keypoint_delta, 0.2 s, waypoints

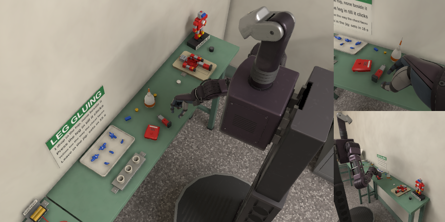R 42 1164 820, -30 89 -35, -76 0 65, 14, tips 13 21 105, 13 58 105, 5 37 62, -8 34 55, -18 33 49. Base. Camera 1228, 0 81 58, 100 0 0

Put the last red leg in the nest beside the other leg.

R501510483483495501493495499t500500500i501501500m500500500r500500499l500500500 B500500500
